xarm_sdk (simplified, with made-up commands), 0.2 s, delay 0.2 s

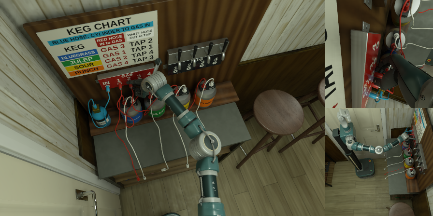R 810 -133 1123, 63 69 -35, -6 -41 -91, 18, tips 14 29 124, 23 63 125, 6 62 126, -10 43 56, -22 42 51. Base. Camera 227 -66 2057, 39 -16 -91, -37 -93 0
arm.set_servo_cartesian([809.7, -132.9, 1122.6, -111.3, -12.5, -37.2])
arm.set_gripper_position(164)
arm.move_thumb(14.4, 29.3, 124.3)
arm.move_index(23.3, 63.2, 124.9)
arm.move_middle(6.0, 62.3, 125.8)
arm.move_ring(-9.9, 42.8, 56.2)
arm.move_little(-21.6, 41.5, 50.9)
base.move(0.0, 0.0, 0.0)

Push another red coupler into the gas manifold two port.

arm.set_servo_cartesian([806.8, -132.8, 1122.4, -112.2, -11.9, -38.5])
arm.set_gripper_position(175)
arm.move_thumb(14.7, 28.6, 124.3)
arm.move_index(23.3, 64.0, 125.0)
arm.move_middle(5.9, 62.9, 125.8)
arm.move_ring(-10.1, 42.2, 55.9)
arm.move_little(-21.0, 41.0, 51.0)
base.move(0.0, 0.1, 0.0)
